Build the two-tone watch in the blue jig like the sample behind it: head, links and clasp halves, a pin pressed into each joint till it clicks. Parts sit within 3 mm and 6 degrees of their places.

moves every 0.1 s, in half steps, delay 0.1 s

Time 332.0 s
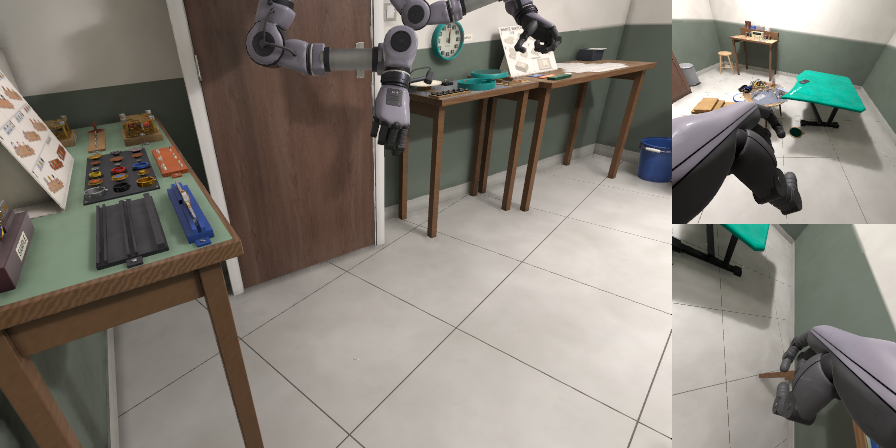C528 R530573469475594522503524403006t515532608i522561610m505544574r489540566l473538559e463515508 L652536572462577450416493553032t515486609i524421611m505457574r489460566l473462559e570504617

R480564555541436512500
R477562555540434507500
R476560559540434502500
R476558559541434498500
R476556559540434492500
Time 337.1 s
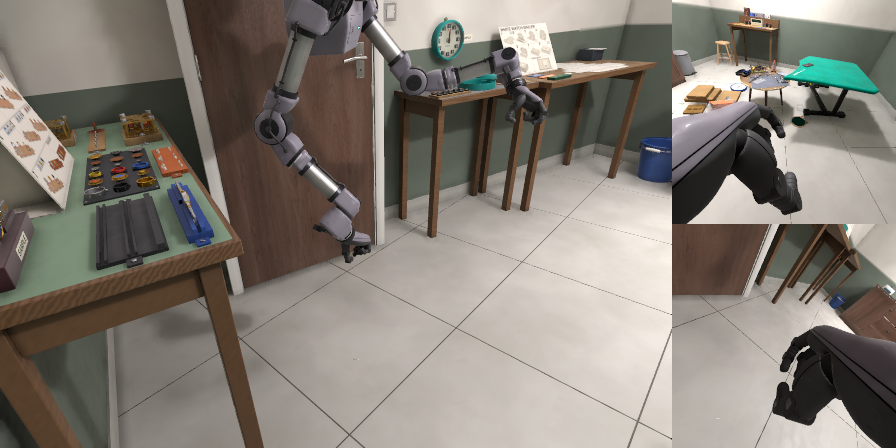C528 R508683528501600502561498579006t515532608i522561610m505544574r489540566l473538559e457566521 L652590572462577449416493553032t515486609i524421611m505457574r489460566l473462559e570558617

R500540500e498542499 L500542500e500542500
R500536500e496538499 L500538500e500540500
R500542500e501542498 L500540500e500542500
R500544500e502544497 L500542500e500542500
R500542500e498542499 L500542500e500542500
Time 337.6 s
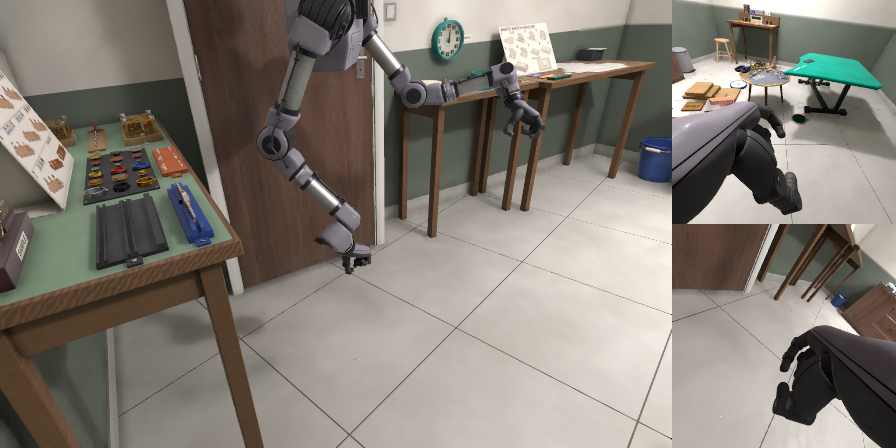C528 R508695528500600502561498579006t515532608i522561610m505544574r489540566l473538559e457577521 L652602572462577449416493553032t515486609i524421611m505457574r489460566l473462559e570569617

R500540500e498540499 L500540500e500542500
R499542502e498542499 L500542500e500542500
R500542500e501542498 L500542500e500542500
R500542500e501542498 L500542500e500542500
R500542500e501542498 L500542500e500542500
